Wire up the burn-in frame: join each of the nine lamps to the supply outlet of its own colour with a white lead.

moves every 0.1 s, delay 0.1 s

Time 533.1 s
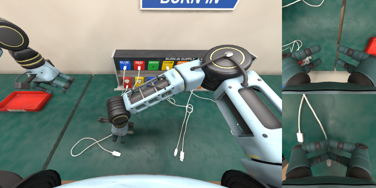C549 R477617289490599502512500599000t519496607i519505608m481505609r481494609e553535301 L413575319500600500400500501034t519525610i519475609m481475609r481525610e375537255 E500550

R555489531499469500500
R560494534499466500500e562503492
R562496535499465500500
R563497536499464499500
R563498536499464499500
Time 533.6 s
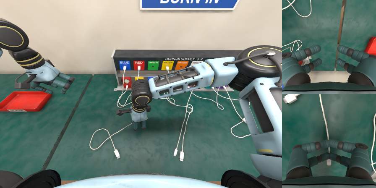C549 R498612302490599496469501595000t519496607i519505608m481505609r481494609e580536297 L413575319500600500400500501034t519525610i519475609m481475609r481525610e375537254 E500550

R564498536500464499500
R564498536500464499500
R564498536500464499500e535505481
R563498536499464499500e530505482
R563498536499464498500e524503484
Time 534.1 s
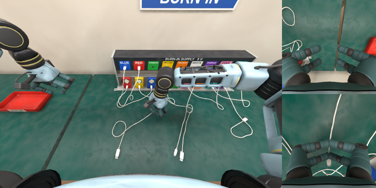C549 R523611316493599491428501570000t519496607i519505608m481505609r481494609e596539290 L413575319500600500400500501034t519525610i519475609m481475609r481525610e374537254 E500550

R563498536500464498500e520504486
R563498537500464498500e516503488
R562499538500464499500
R560503541500466499500
R555508545500468499500
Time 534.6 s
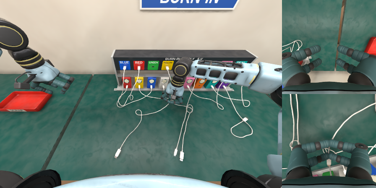C549 R547610330499599489404502528000t519496607i519505608m481505609r481494609e603541285 L413575319500600500400500501034t519525610i519475609m481475609r481525610e374537255 E500550

R543515545500476498500
R528518542500484498500
R515518534
R507515525501496499500
R503511516
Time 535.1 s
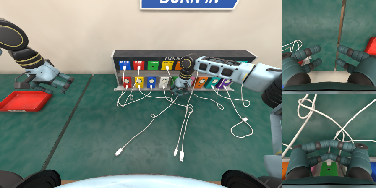C549 R560616346503599488400503502000t519496607i519505608m481505609r481494609e598545289 L413575319500600500400500501034t519525610i519475609m481475609r481525610e374537254 E500550

R501507509
hold
hold
hold
hold
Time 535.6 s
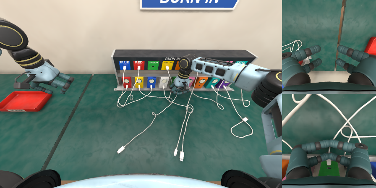C549 R561618349503599488400503501000t519496607i519505608m481505609r481494609e596546290 L413575318500600500400500501034t519525610i519475609m481475609r481525610e374537254 E500550

hold
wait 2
R500500502
R500501504
R500502506
R501502506
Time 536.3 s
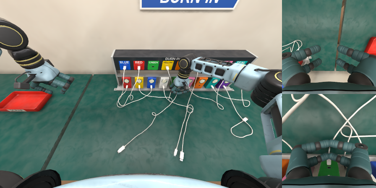C549 R561618350503599489400503501000t519496607i519505608m481505609r481494609e595547291 L413575319500600500400500501034t519525610i519475609m481475609r481525610e374537254 E500550

R501503505e492498505
R500502504e493498504
R500502504e494499503
R501501503
R501501504
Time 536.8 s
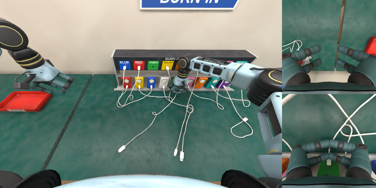C549 R561619352503599489400503501000t519496607i519505608m481505609r481494609e593546292 L413575319500600500400500501034t519525610i519475609m481475609r481525610e375537255 E500550

R501500505
R501500506
R500499507
R500499507
R501499507r500521476
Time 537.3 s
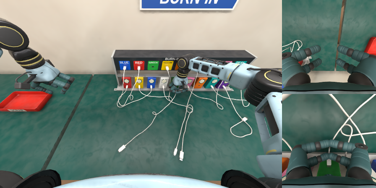C549 R561620354503599488400503501000t519496607i519505608m481505609r481494609e592547294 L413575319500600500400500501034t519525610i519475609m481475609r481525610e374537255 E500550

R501498507
hold
hold
hold
hold
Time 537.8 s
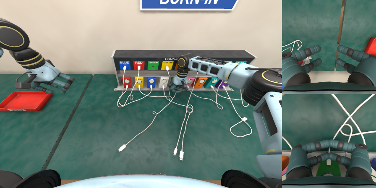C549 R561619355503599489400503501000t519496607i519505608m481505609r481494609e591547295 L413575319500600500400500501034t519525610i519475609m481475609r481525610e375537256 E500550

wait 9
R501501503t500512489i500481479m500481478r500519478
R501501502t500502496i500491490m500491489r500509489
R501500501t500487501i500510499m500510498r500491498
Rt500482502i500519502m500519501r500481501
Ri500519503m500522502r500479502
R500500497t500489501m500518502r500482502
R500497490m500507501r500493501
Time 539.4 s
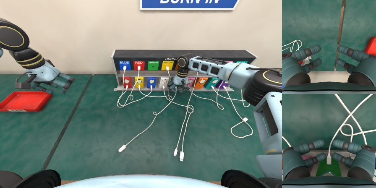C550 R561620354503599489400503501025t519479609i519521609m481522609r481478609e592547293 L413575319500600500400500501034t519525610i519475609m481475609r481525610e374537254 E500550

R500494483501500500500t500497500m500501500r500499500
R500491473501499500500
R497489463501496500500
R489488453500490501500
R480488446500482501500e523490481
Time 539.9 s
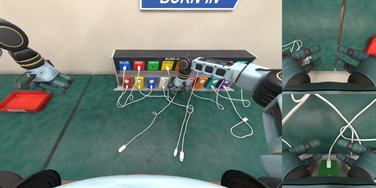C549 R560617346504599490400504499033t519475609i519525610m481525609r481475609e599545288 L413575318500600500400500501034t519525610i519475609m481475609r481525610e374537254 E500550

R471490445500474501500e514489487
R464492449500468501500
R459496454500463501500
R456498459499460501500
R455499461499459501500
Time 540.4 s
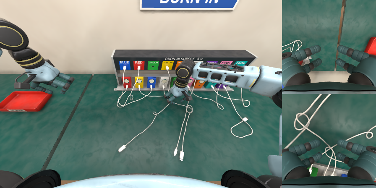C549 R549614329506600493405503468033t519475609i519525610m481525609r481475609e603541285 L413575319500600500400500501034t519525610i519475609m481475609r481525610e374537255 E500550

R454499462499459501500
R454499462500459501500
R454499463500459502500e476496516
R455499463500459502500e474495516
R455499463499459502500
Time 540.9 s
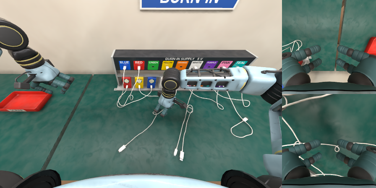C549 R531614315508600497436503423033t519475609i519525610m481525609r481475609e596541290 L413575319500600500400500501034t519525610i519475609m481475609r481525610e375537255 E500550

R456499463499459501500
R456499463499459501500
R456499463499459501500
R456500463499459502500
R456500463499459502500e456500513
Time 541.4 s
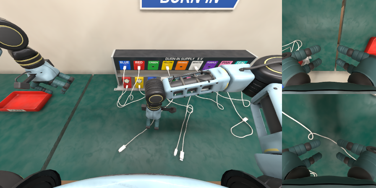C549 R512613300508600501492501400033t519475609i519525610m481525609r481475609e580540298 L413575319500600500400500501034t519525610i519475609m481475609r481525610e375537255 E500550

R455500463499459502500
R455501463499459501500
R456502463499461501500
R460505466499466501500
R466507471499473502500
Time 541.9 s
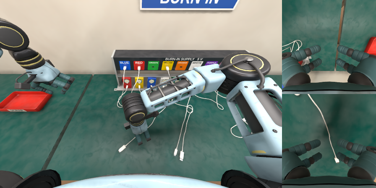C549 R496614288506600503541500409033t519475609i519525610m481525609r481475609e565541302 L413575319500600500400500501034t519525610i519475609m481475609r481525610e375537255 E500550

R475510478499482502500
R484511485
R491510490500495501500
hold
R498503498
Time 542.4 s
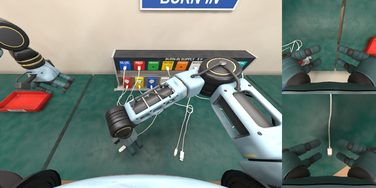C549 R485618280504600503562500422033t519475609i519525610m481525609r481475609e553544302 L413575319500600500400500501034t519525610i519475609m481475609r481525610e375537255 E500550

R500501499
hold
hold
R501509498501500499500t500505500i500496500m500495500r500505500
R501518498501500498500
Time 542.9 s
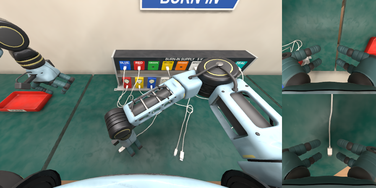C549 R485619279504600504563500422032t519476609i519524610m481525609r481476609e552544302 L413575319500600500400500501034t519525610i519475609m481475609r481525610e375537255 E500550

R501524498502500497500t500505500i500495500r500505500
R501523498502500496500t500505500i500495500m500495500r500505500e487506499
R501519499t500504498i500493497m500493497r500506497
R501515499t500502500i500497500m500497500r500503500
R501511499t500504497i500493495m500493496r500507496
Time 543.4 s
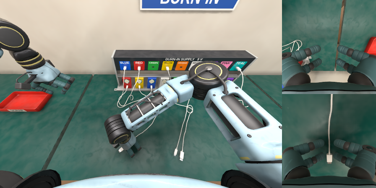C549 R485628279508599506563499422017t519483608i519516608m481516608r481484608e548547302 L413575319500600500400500501034t519525610i519475609m481475609r481525610e375537255 E500550

R501508499t500500501i500501501m500500501r500500501
R501505499m500501501
Ri500503502
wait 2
R502500499t500505500i500495500m500496501r500504501
R502499499
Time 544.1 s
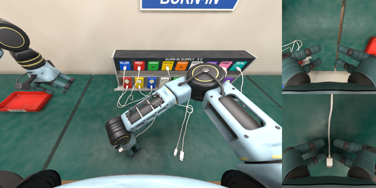C549 R485630279508599506563499422017t519484609i519517609m481515608r481485608e547548302 L413575319500600500400500501034t519525610i519475609m481475609r481525610e375537255 E500550

R502498499t500505500
Rt500505500i500495500m500496501r500504501
Rt500505500i500495500m500495500r500504500
Rt500505500i500495500m500495500r500505500
Rt500505500i500495500m500495500r500505500
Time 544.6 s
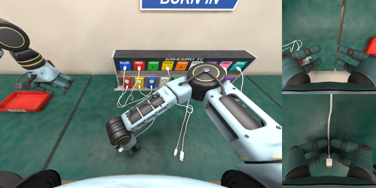C549 R485629279508599506563499422001t519492609i519509609m481509609r481491609e547548302 L413575319500600500400500501034t519525610i519475609m481475609r481525610e375537255 E500550

Rt500501500i500499500m500499500r500501500
Rt500503498i500496497m500496497r500504497
Ri500495497m500495497r500504497
R501497499t500503498
R501493499
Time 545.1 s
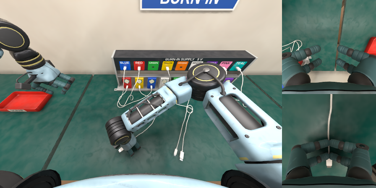C549 R485629279508599506563499422000t519495609i519507609m481506608r481494608e547548302 L413575319500600500400500501034t519525610i519475609m481475609r481525610e375537255 E500550

R501486499t500503498i500495497r500504498
R501481499m500496497r500505497
R501480499t500504497i500494496m500495496
R501481499m500494496r500506496
R501487499t500505497i500493495m500494495r500507495
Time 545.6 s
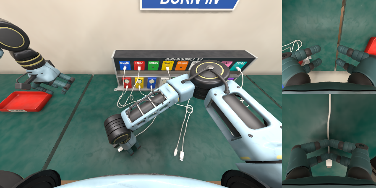C549 R485624279508599506563499422000t519495609i519506609m481505609r481494609e549545302 L413575319500600500400500501034t519525610i519475609m481475609r481525610e375537255 E500550

Rm500493495
Rt500505496i500492494m500492494r500508494
Rt500506496i500491494
Rt500506495i500491493m500491493r500509493
Ri500490492
R501498500t500507495m500490492r500510492
R501490501500501500500t500507495i500489492r500511492
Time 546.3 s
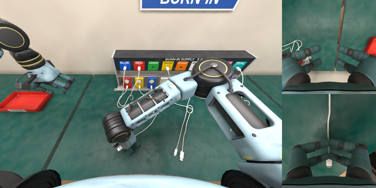C549 R485621279508599506563499422000t519495608i519506608m481505609r481494609e549545302 L413575319500600500400500501034t519525610i519475609m481475609r481525610e375537255 E500550

R502480503501504500500t500507494i500489491m500489491r500511491
R506471510501511499500i500488490m500488490r500512490
R510466518501520499500t500508494
R515466527500529499500t500508494i500487490m500487489r500513489
R519468534500536499500t500508493i500487489m500487488e526483498
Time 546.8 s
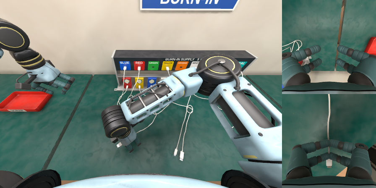C549 R487614282509599506555500417000t519496608i519506608m481505609r481494609e552541302 L413575319500600500400500501034t519525610i519475609m481475609r481525610e375537255 E500550

R521470538500540499500t500509493m500486488r500514488
R522471540501542499500i500486488m500486487r500514487
R521472540501543499500t500509492i500485487m500485486
R522473540500543498500t500510492r500515486
R522473540500543498500i500485486m500484485
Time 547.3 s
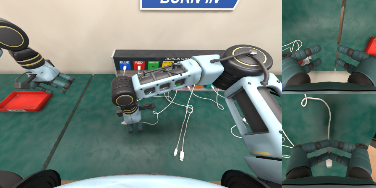C549 R494602296512599500507499400000t519496608i519506608m481505609r481494609e563535301 L413575319500600500400500501034t519525610i519475609m481475609r481525610e375537255 E500550

R522473541500543499500t500510491i500484486r500516485e518489495
R522473541500543499500i500484485m500484484r500516484e516487494
R522473540500543499500t500511491m500483484r500517484e515488494
R522473540500543499500t500511490i500483484m500483483r500517483
R523473540500543499500i500483483m500482482r500518482
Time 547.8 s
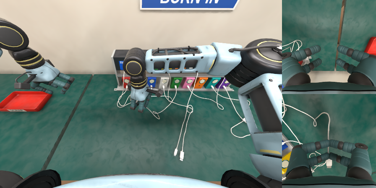C549 R503590313511599492445499416000t519496608i519505608m481505609r481494609e572530298 L413575319500600500400500501034t519525610i519475609m481475609r481525610e375537255 E500550

R523473541500543499500t500512490i500482483
R523473541500543499500t500512489i500482482m500482481r500518481
R522474541500543499500m500481481r500519481e501492497
R522476542499542499500i500481481m500481480r500519480e498493498
R521482547499540499500t500513488i500481480m500481479r500519479e492497500
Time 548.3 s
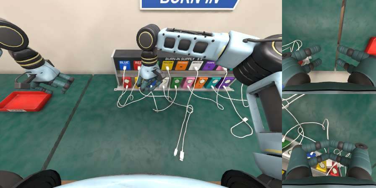C549 R511580329505599486408499460000t519496608i519505608m481505609r481494609e574528297 L413575319500600500400500501034t519525610i519475609m481475609r481525610e375537254 E500550

R520490550499537500500m500480479r500520479e485502504
R515502548500528500500i500480479m500480478r500520478
R510512542500518499500t500513487m500480477
R505516532t500514487i500480478m500479477r500521477
R503515523
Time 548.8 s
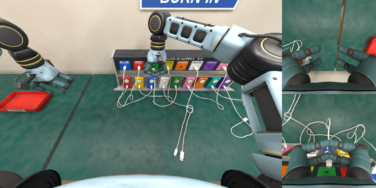C549 R518578348499598482400499501000t519496608i519505608m481505609r481494609e567530299 L413575318500600500400500501034t519525610i519475609m481475609r481525610e375537254 E500550

R501511513
R501507507
hold
Rm500479476
hold
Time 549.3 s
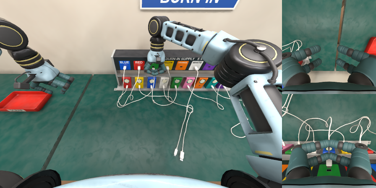C549 R518582353500598483400500502000t519496608i519505608m481505609r481494609e563533300 L413575318500600500400500501034t519525610i519475609m481475609r481525610e375537254 E500550

hold
R501500502
R502500505
R502501506
R502502506
R501502505
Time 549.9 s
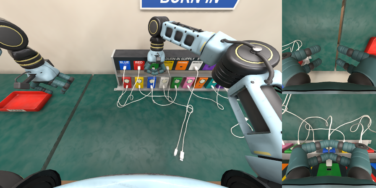C549 R518582354500599483400500502000t519496608i519505608m481505609r481494609e561533300 L413575318500600500400500501034t519525610i519475609m481475609r481525610e375537254 E500550

R501502505
R501502504
R501501503
R501500503
R501500504
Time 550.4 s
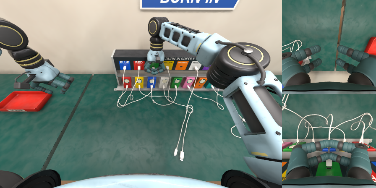C549 R518583356500599483400500502000t519496608i519505608m481505609r481494609e559534301 L413575318500600500400500501034t519525610i519475609m481475609r481525610e375537254 E500550

R501500505
R501500507
R502499508
R502499508r500521476
hold
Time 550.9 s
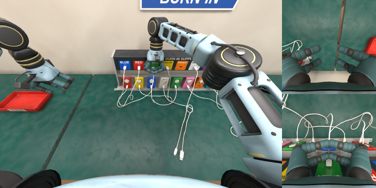C549 R518583359500598483400500502000t519496608i519505608m481505609r481494609e556535302 L413575319500600500400500501034t519525610i519475609m481475609r481525610e375537256 E500550

hold
hold
hold
hold
R501500502t500513487r500521476
R501500501t500506493i500487487m500487485r500513485
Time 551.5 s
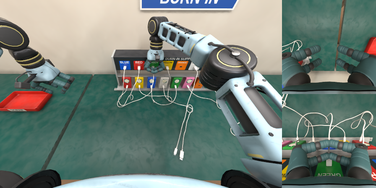C549 R518583360500599483400500502000t519496608i519505608m481505609r481494609e554536302 L413575319500600500400500501034t519525610i519475609m481475609r481525610e375537256 E500550

R501500500t500491499i500504497m500504496r500496496
Rt500484501i500518501m500518500r500482500
Rt500481502i500520502m500521501r500480501
R502499497t500486503i500516503m500522503r500479503
R502498491501500501500m500510501r500490501
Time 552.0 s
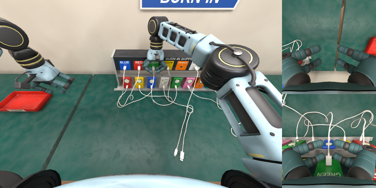C549 R518583359500599483400500502024t519479609i519520609m481520609r481480609e555535301 L413575319500600500400500501034t519525610i519475609m481475609r481525610e375537254 E500550

R502497483m500502501r500497501
R501496471502498501500r500500501e535487497
R500497460502495500500
R497500450502486500500
R495504444501477500500
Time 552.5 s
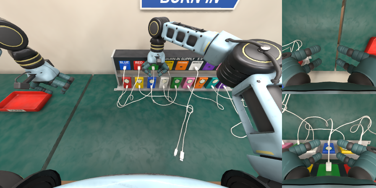C549 R518582351500599486400500499033t519475610i519525609m481525610r481475610e565532300 L413575318500600500400500501034t519525610i519475609m481475609r481525610e375537254 E500550

R493510446501466501500e527496493
R491514451501459501500
R490518458501454501500
R489520462501452501500
R489521465500452501500e503506501
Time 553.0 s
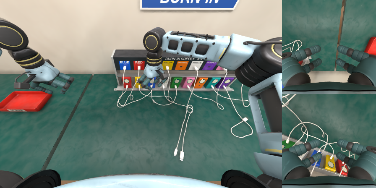C549 R514587332506599490412500453034t519475610i519525609m481525610r481475610e576530297 L413575319500600500400500501034t519525610i519475609m481475609r481525610e375537255 E500550

R489520466500452501500
R489520467500452502500
R490520466500452502500
R490521467500452502500
R490521467500452502500e500508502
